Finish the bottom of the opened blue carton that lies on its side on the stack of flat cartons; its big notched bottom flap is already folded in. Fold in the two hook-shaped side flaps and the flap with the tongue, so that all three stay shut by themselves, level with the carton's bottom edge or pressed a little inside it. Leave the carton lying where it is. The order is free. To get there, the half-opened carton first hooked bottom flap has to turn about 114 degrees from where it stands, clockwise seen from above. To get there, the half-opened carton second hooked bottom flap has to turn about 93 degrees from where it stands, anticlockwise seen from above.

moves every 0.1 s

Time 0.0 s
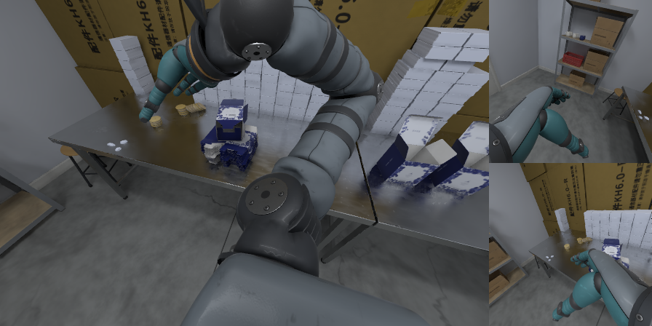C547 R458533322425566496492496600096t515488623i521606624m504606625r487607622l472604602e549534327 L397561246474566571595503532096t515512623i521394624m504394625r487393622l472396602e421550158

R501500499 L501500499
R501502499 L501502499
R501508499e499509500 L501509499e500509500
R501517499e499517500 L501517499e500519500
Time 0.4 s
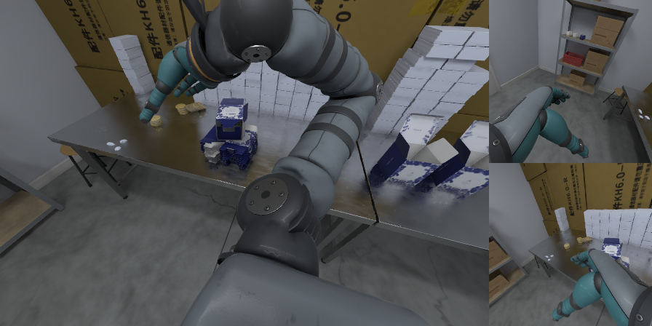C547 R458534322425566496491496600096t515488623i521606624m504606625r487607622l472604602e549533327 L397561246474566571595503532096t515512623i521394624m504394625r487393622l472396602e420549158

R501523499e500522501 L500523498e500523500
R501523499e500521501 L500523499e500521499
R501520498e499519501 L501520499e500519499
R501517498e499518500 L501517499e500519500
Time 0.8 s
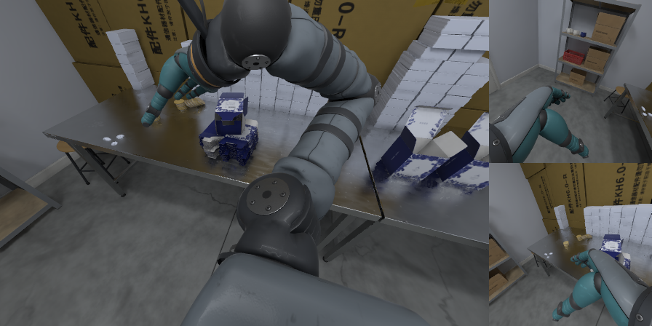C547 R458535322425566496492496600096t515488623i521606624m504606625r487607622l472604602e549535327 L397563246474566571595503532096t515512623i521394624m504394625r487393622l472396602e421551158

R501516499e499518499 L501516499e500519501
R501512499e500514499 L501512499e500515501
hold
hold
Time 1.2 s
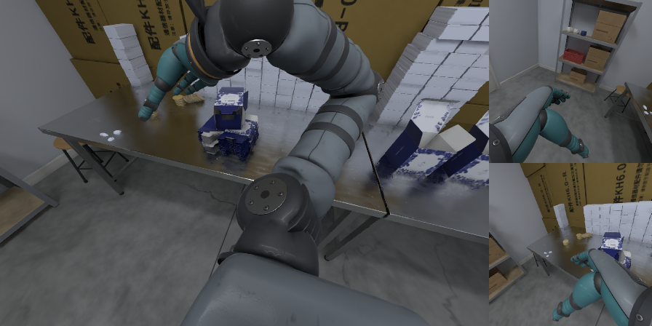C547 R458533322425566496491496600096t515488623i521606624m504606625r487607622l472604602e549534327 L397560246474566571595503532096t515512623i521394624m504394625r487393622l472396602e421550158

hold
hold
hold
R501500499t500509501i500501499m500512497r499513495l497506496
Rt498514502i501495502m500514496r498514495l496504498
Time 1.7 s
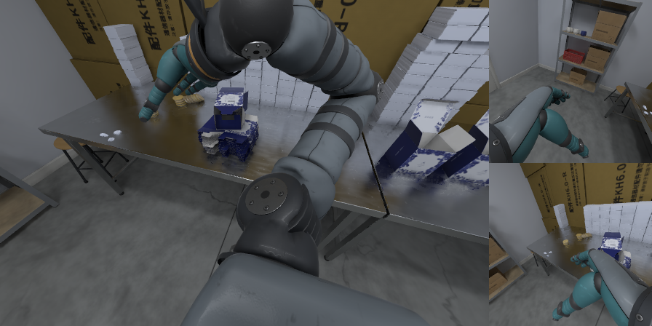C547 R458533322425566496492496600096t515488623i521606624m504607625r487607621l472605602e549534327 L397561246474566571595503532096t515512623i521394624m504394625r487393622l472396602e421550158

Rt499519501i501492502m500514495r498514494l497504497
Rt500520500i500491502m500513494r498513492l498504497
Rt501515499m500510496r499512492l498506496
Ri500495501m500507498r499509494l498507494
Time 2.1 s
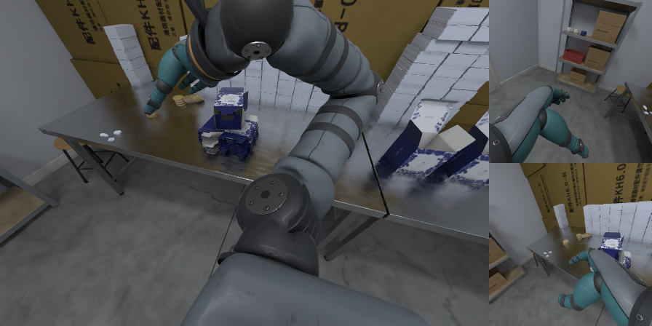C547 R458533322425566496492496600083t514514625i522596626m504628618r485630611l467612597e549534327 L397561246474566571595503532096t515512623i521394624m504394625r487393622l472396602e421550158

Ri500495501m500505499
Ri500495500m500505498
Ri500498500m500505498l499504497
Ri500498500m500505498
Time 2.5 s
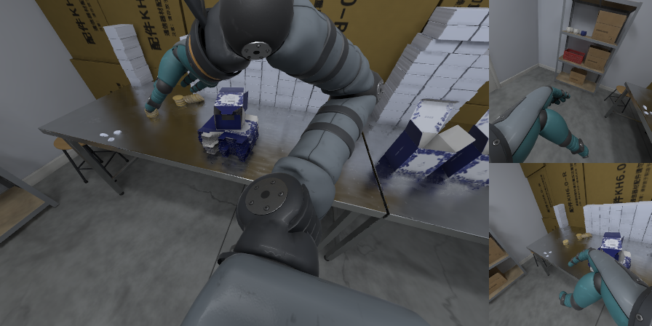C547 R458533322425566496492496600081t515517624i522590627m504635616r484634608l466615594e549534327 L397561246474566571595503532096t515512623i521394624m504394625r487393622l472396602e421550158

Ri500497499m500504498l499504496
Rl499501499
Ri500497499
Ri500495499
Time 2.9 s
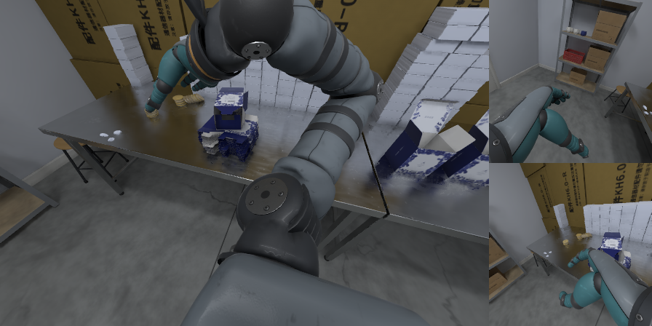C547 R458533322425566496492496600081t515517624i521586626m504639614r484634608l465618592e549534327 L397561246474566571595503532096t515512623i521394624m504394625r487393622l472396602e421550158

R502500498i500495499
hold
R501499498t500501500
hold
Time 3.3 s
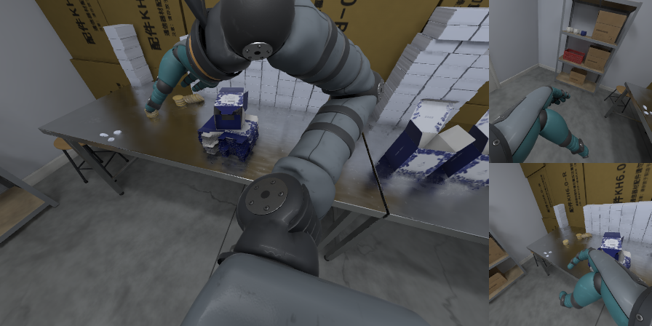C547 R458533322425566496492496600078t515517624i521582625m504639614r484634608l465618592e549534327 L397561246474566571595503532096t515512623i521394624m504394625r487393622l472396602e421550158

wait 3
R500500499501500500500
R499499500502499499500t500499500
R497498500503498499500e495499504
R494498500504498499500
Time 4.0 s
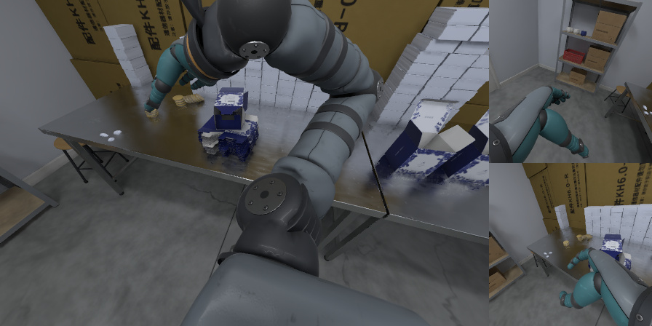C547 R457533322426567497490493599078t515517624i521582625m504639614r484634608l465618592e548534328 L397561246474566571595503532096t515512623i521394624m504394625r487393622l472396602e421550158

R492499501505497498500e490498506
R491499502506497498500e487500508
R490499502507496498500e486500508
R488499503508496497500e486499509
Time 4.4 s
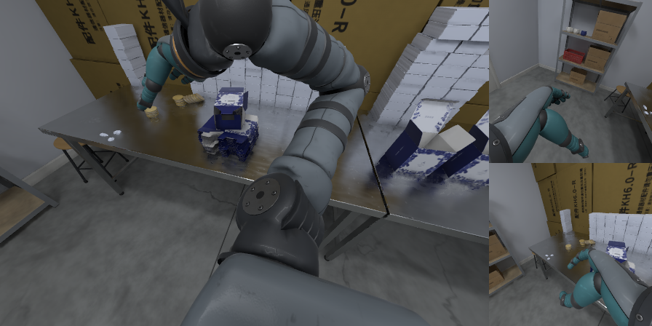C547 R453532324428569500485485598078t515517624i521582625m504639614r484634608l465618592e543533330 L397560246474566571595503532096t515512623i521394624m504394625r487393622l472396602e421550158

R487499504508496497500e484500510
R486500505508496498500e483503510
R485501506508496498500e483504510
R485502507508496498500e482507510
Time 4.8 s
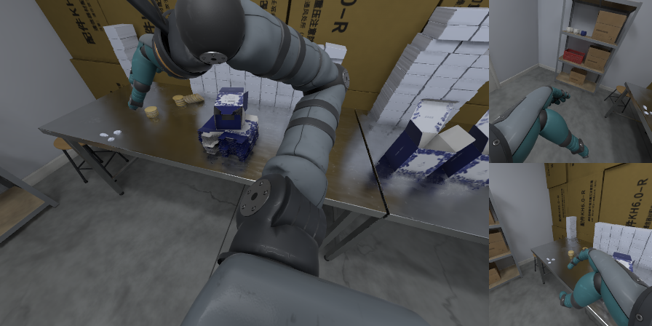C547 R447533326431572503479475594079t515517624i521582625m504639614r484634608l465618592e536534335 L397561246474566571595503532096t515512623i521394624m504394625r487393622l472396602e421550158

R485503509508496498500e482510510
R486505511508497498500e483512509
R488506513507499498500e484514509
R490508516507500498500e486516507
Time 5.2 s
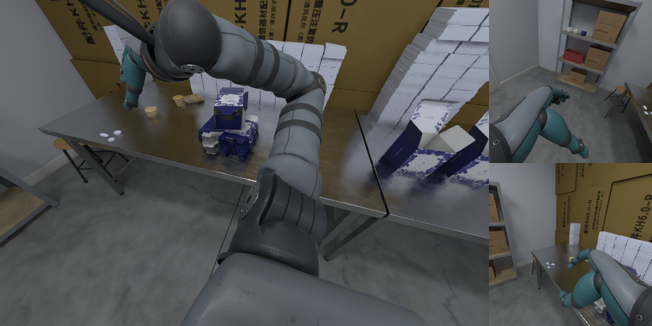C547 R440535331433574509473465590079t515517624i521582625m504639614r484634608l465618592e529539339 L398561246474566571595503532096t515512623i521394624m504394625r487393622l472396602e421550158

R492510519507501497500e489518506
R494512522506502497500e491520505
R498514524506504497500
R502515526506506496500
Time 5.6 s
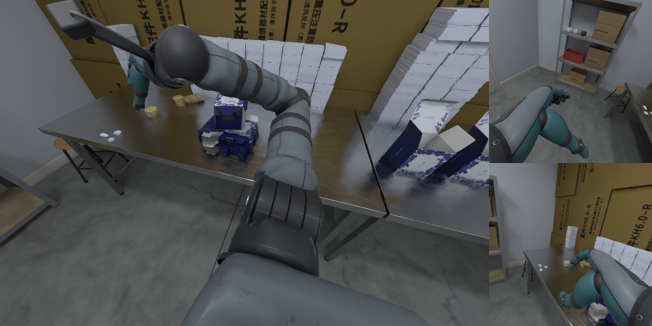C547 R437541343438576519473457586079t515517624i521582625m504639614r484634608l465618592e525549341 L398561246474566571595503532096t515512623i521394624m504394625r487393622l472396602e421550158

R505517528506507495500
R510518530506508495500e504519499 Le499501500
R514519531506509494500e509516497
R520521534507511492500e511517496
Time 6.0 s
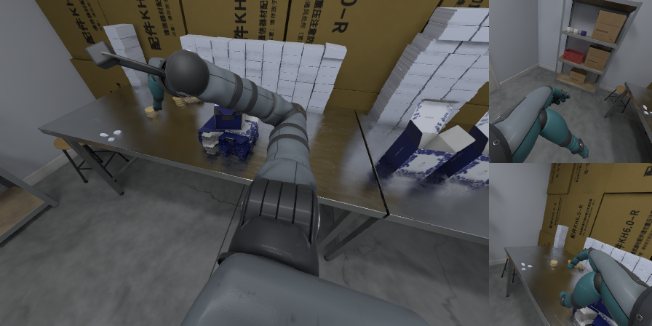C547 R441549356447579532479451585079t515517624i521582625m504639614r484634608l465618592e526558341 L398561246474566571595503532096t515512623i521394624m504394625r487393622l472396602e421550158

R522520531506511492500e510513495
R524518528505511492500e511511495
R526516526506510491500e512510494
R528514524506510491500e512508494
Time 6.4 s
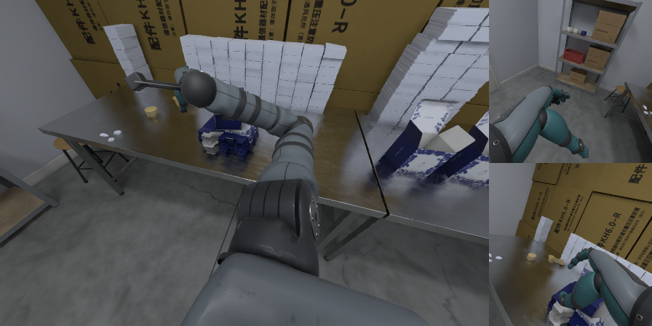C547 R450557369462581545486447584079t515517624i521582625m504639614r484634608l465618592e532564338 L398561246474566571595503532096t515512623i521394624m504394625r487393622l472396602e421550158

R528512522505510491500e512505494
R527511519505510492500e511504495
R526508515505509492500e510503495
R524506512504507492500e509502495
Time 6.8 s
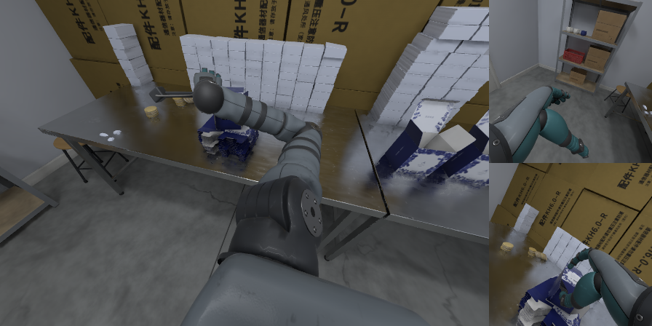C547 R464562380482580557491441581079t515517624i521582625m504639614r484634608l465618592e537567335 L398561246474566571595503532096t515512623i521394624m504394625r487393622l472396602e421550158

R521503510503506494500e507499496
R517503508502505495500e506500497
R513502505502504496500e504500498
R509500503502503498500e502498499
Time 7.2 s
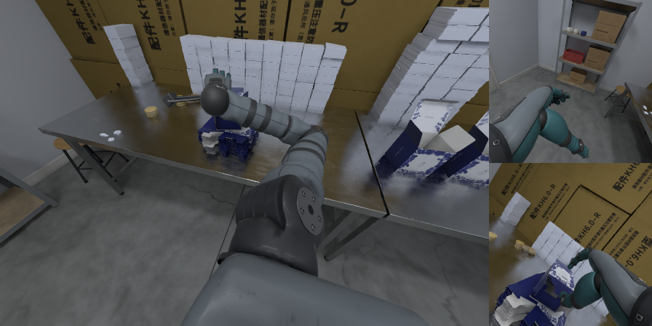C547 R472564385493579561493439579079t515517624i521582625m504639614r484634608l465618592e540567333 L397561246474566571595503532096t515512623i521394624m504394625r487393622l472396602e421550158

hold
R502499499
R501500498500500499500
hold
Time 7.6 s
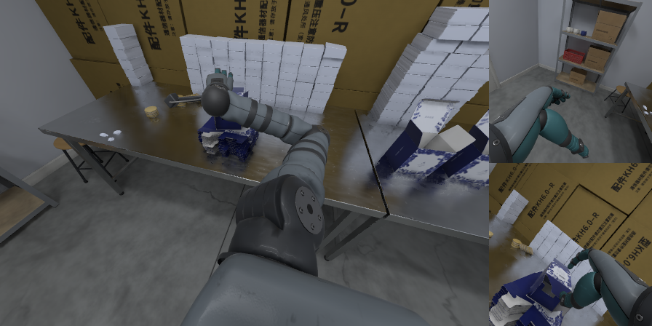C547 R473564385495579561493438579079t515517624i521582625m504639614r484634608l465618592e541567333 L397561246474566571595503532096t515512623i521394624m504394625r487393622l472396602e421550158

R501499499500500500500
R501499499
Re495509500
Re492515500
Re491515500
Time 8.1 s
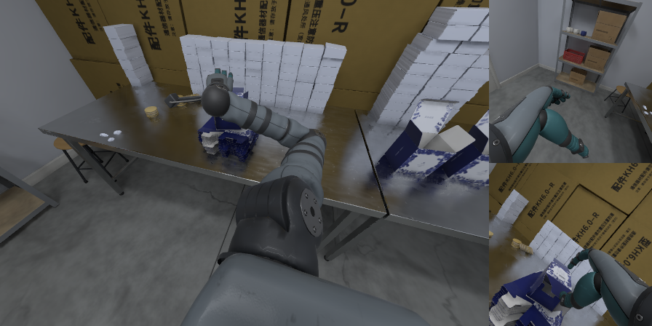C547 R473564385495579561493439579079t515517624i521582625m504639614r484634608l465618592e539571333 L397561246474566571595503532096t515512623i521394624m504394625r487393622l472396602e421550158

Re490514500
Re490516499
Re489517498
Re487517498
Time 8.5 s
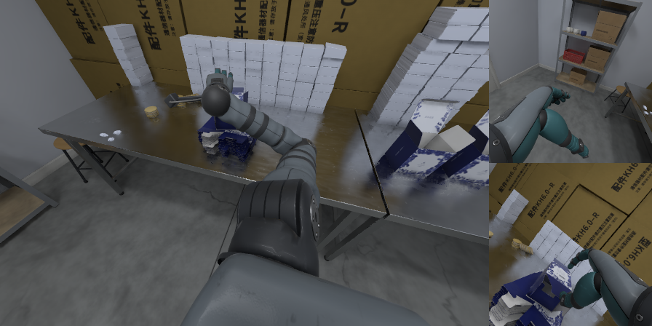C547 R473564385495579561493439579079t515517624i521582625m504639614r484634608l465618592e535578332 L397561246474566571595503532096t515512623i521394624m504394625r487393622l472396602e421550158

Re486517498
Re485517497
Re483518496
Re481518495
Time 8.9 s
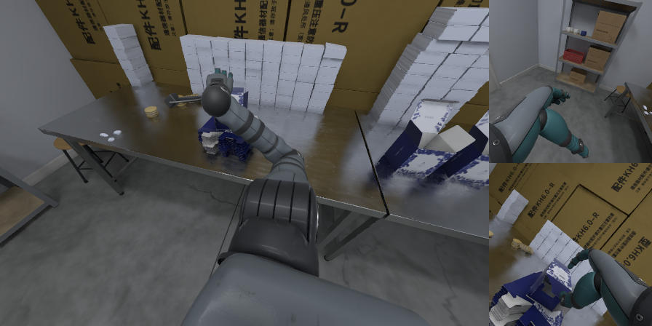C547 R473564385495579561493439579079t515517624i521582625m504639614r484634608l465618592e528586331 L397561246474566571595503532096t515512623i521394624m504394625r487393622l472396602e421550158

Re480518495
Re478517494
Re477516493
Re476515492
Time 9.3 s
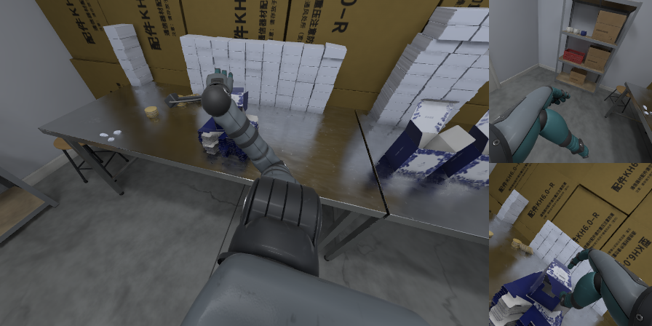C547 R473564385495579561493439579079t515517624i521582625m504639614r484634608l465618592e518594328 L397561246474566571595503532096t515512623i521394624m504394625r487393622l472396602e421550158

Re474515491
Re473513491
Re472511490
Re471510489
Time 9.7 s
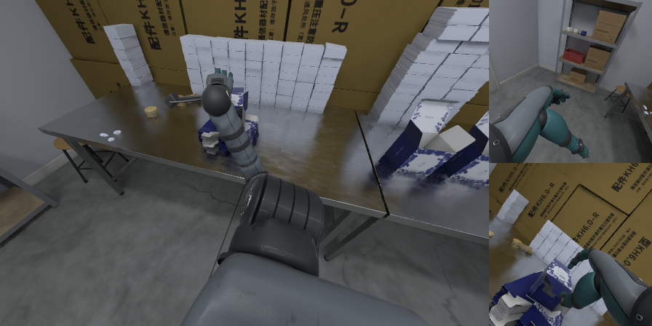C547 R473564385495579561493439579079t515517624i521582625m504639614r484634608l465618592e507599324 L398561246474566571595503532096t515512623i521394624m504394625r487393622l472396602e421550158

Re471508488
Re470506488
R499502504499504502500e475502492
R497506511497510504500e483498497
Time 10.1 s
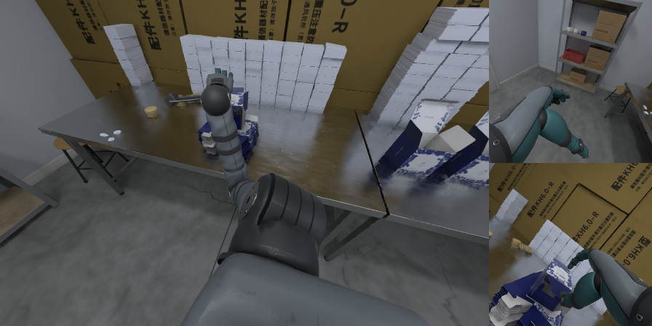C547 R474564385495579561494439579079t515517624i521582625m504639614r484634608l465618592e495602319 L398561246474566571595503532096t515512623i521394624m504394625r487393622l472396602e421550158

R496507515497513505500
R495508515497514505500
R495508515496514505500
R496508516496514505500
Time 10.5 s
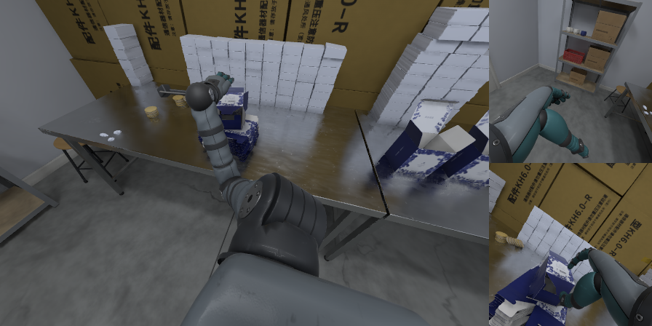C547 R471569393501583556517445582079t515517624i521582625m504639614r484634608l465618592e489599320 L398561246474566571595503532096t515512623i521394624m504394625r487393622l472396602e421550158

R497508517497514505500
R496508517497514505500
R496507517497514505500
R496507517497514505500
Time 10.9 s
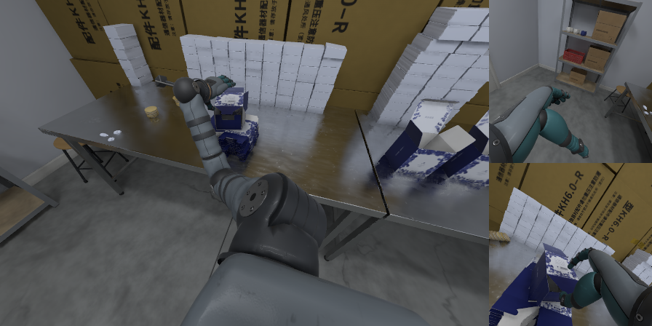C547 R469573401506586550539451578079t515517624i521582625m504639614r484634608l465618592e482594322 L398561246474566571595503532096t515512623i521394624m504394625r487393622l472396602e421550158

R496508517497514505500
R496509517498514505500
R496509519498514505500
R496509521497515505500
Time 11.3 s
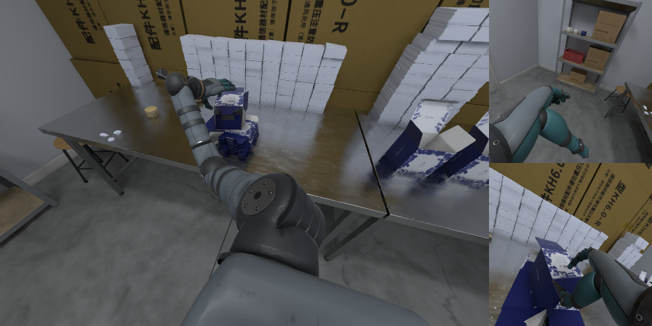C547 R468577408510589545556458571079t515517624i521582625m504639614r484634608l465618592e476585325 L398561246474566571595503532096t515512623i521394624m504394625r487393622l472396602e421550158

R497510519497515505500
R497511516498513505500
R499513510499508503500
R500516503
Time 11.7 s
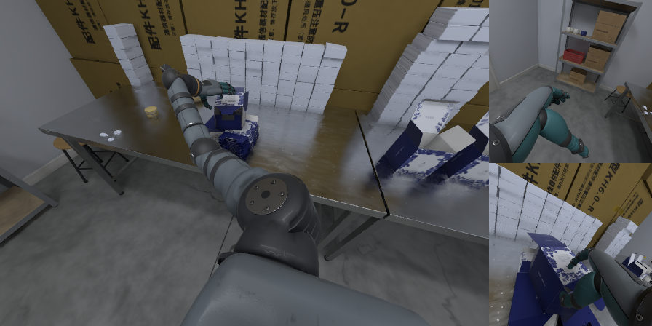C547 R466583417513591539573465559079t515517624i521582625m504639614r484634608l465618592e473573329 L398561246474566571595503532096t515512623i521394624m504394625r487393622l472396602e421550158

R501516499
R501513498
R501509498500499500500
R501508498499497499500i499497501
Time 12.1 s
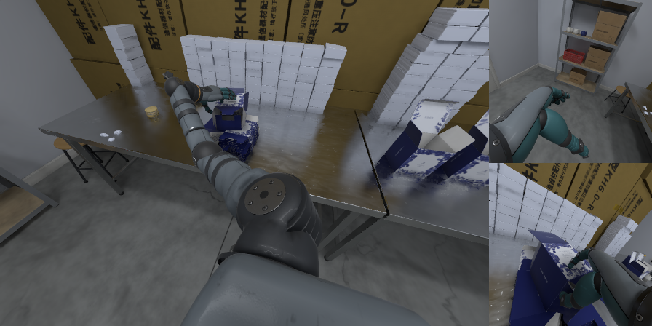C547 R466587418513591540573464558080t515517624i522584625m504639614r484634608l465618592e474576328 L398561246474566571595503532096t515512623i521394624m504394625r487393622l472396602e421550158

R502508498498492498500i498494501
R503508497497487496500i497493501
R504508497497485494500i498491501
R504508497497484494500t500502500i499489500
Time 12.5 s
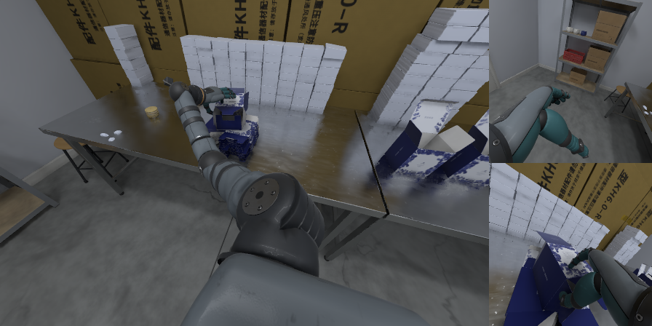C547 R467587417513590542560459569080t515517624i520584626m504639614r484634608l465618592e477584327 L398561246474566571595503532096t515512623i521394624m504394625r487393622l472396602e421550159

R504508497498485493500t500502499i501487499
R504509497499488492500t498502499i502490499
R503510498501489491500t497501499i502491499
R502510498502490491500t496501500i502492499e510516492
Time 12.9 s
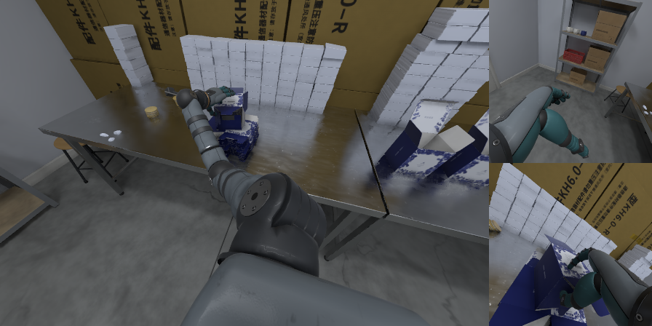C547 R468588416516587548540450577077t515518623i521582626m504639614r484634608l465618592e483592325 L398561246474566571595503532096t515512623i521394624m504394625r487393622l472396602e421550158

R501510498503492491500t496501500i501493499
R501511498505493490500t497501499
R501511498507494490500
R501510499507495490500
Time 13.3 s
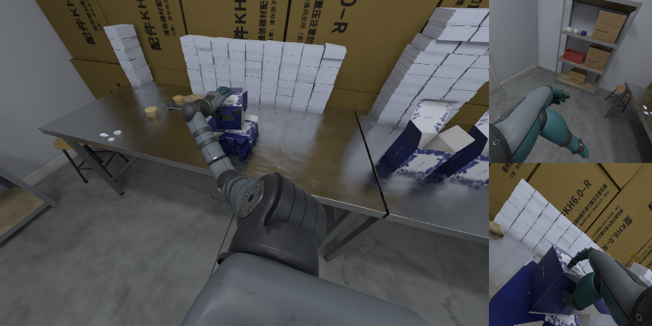C547 R469589416522578559524437574077t511519622i523583625m504639614r484634608l465618592e489598321 L398561246474566571595503532096t515512623i521394624m504394625r487393622l472396602e421550158

R501509499508497490500
R501509499508499490500
R501509500508500490500
R501509500509501490500
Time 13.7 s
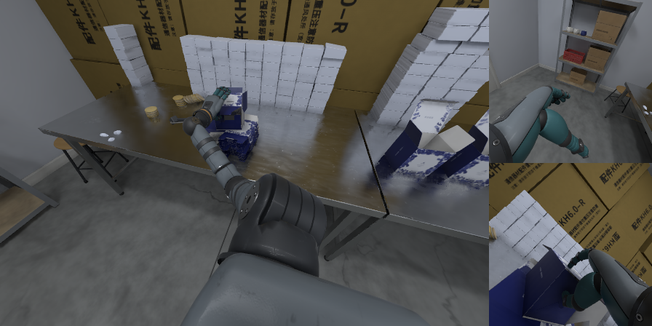C547 R469590416532564570512424564077t511519622i523583625m504639614r484634608l465618592e494602319 L398561246474566571595503532096t515512623i521394624m504394625r487393622l472396602e421550158

R500509500510503491500
R500508501510505492500
R499508501510506492500
R499508501510506493500
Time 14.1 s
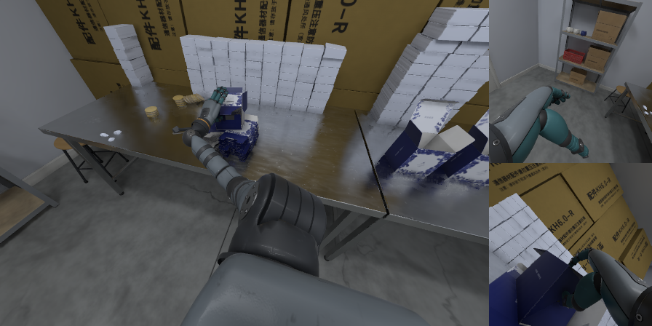C547 R469592417544547577505413550077t510519622i523583625m504639614r484634608l465618592e494602320 L398561246474566571595503532096t515512623i521394624m504394625r487393622l472396602e421550158

R500507501510505494500
R500506501509504496500
R500506501509503498500
R500506501509503500500
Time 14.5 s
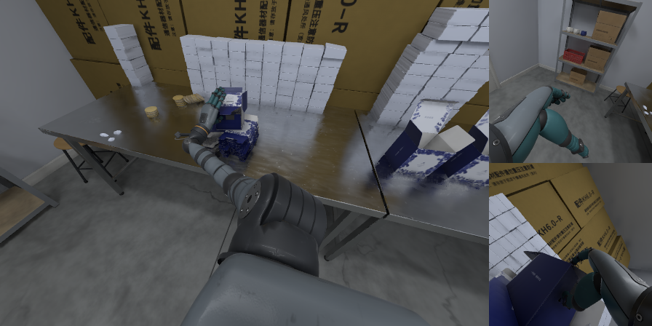C547 R469592418551531580503406535077t510519622i523583625m504639614r484634608l465618592e491599321 L398561246474566571595503532096t515512623i521394624m504394625r487393622l472396602e421550158

R501504500502501500500
R501502498493499500500
R502499497487496501500
R503497496484494504500t503500500i498498500
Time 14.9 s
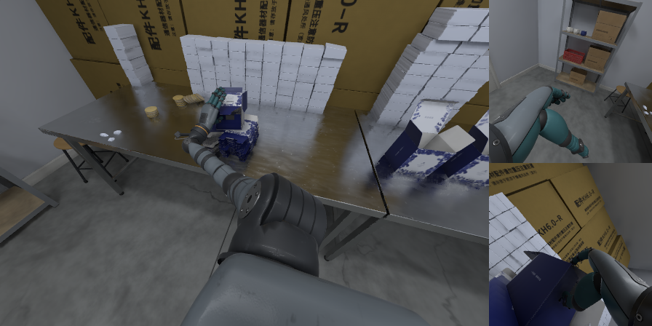C547 R469592418551533579503407537077t510519622i523583625m504639614r484634608l465618592e492600321 L398561246474566571595503532096t515512623i521394624m504394625r487393622l472396602e421550158

R502492495486494505500t504500500i497497500
R501487494488494505500t503500500i496495500
R500481486489493507500t501500500i498493500
R499476476490492510500i500498500
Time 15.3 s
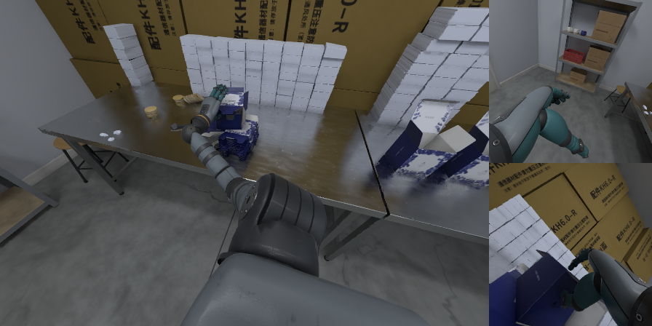C547 R469589415540553575506417555075t514519622i519580625m504639614r484634608l465618592e495603318 L398561246474566571595503532096t515512623i521394624m504394625r487393622l472396602e421550158

R499475473490491510500i502502500
R499477475489491509500i502504500
R503480479488490508500
R507482483489489507500
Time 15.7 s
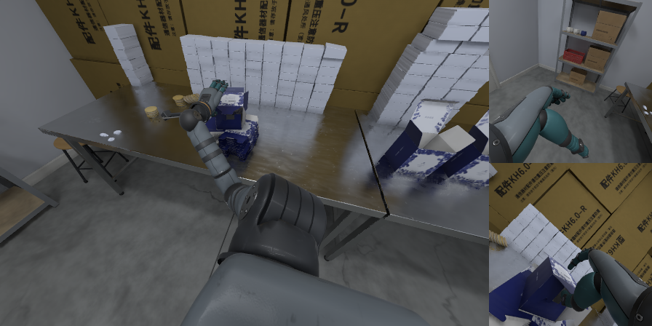C547 R468579404518571568508430571076t514519622i521581625m504639614r484634608l465618592e493604316 L398561246474566571595503532096t515512623i521394624m504394625r487393622l472396602e421550158

R506487489493492504500
R503494495
hold
R501499499500500500500
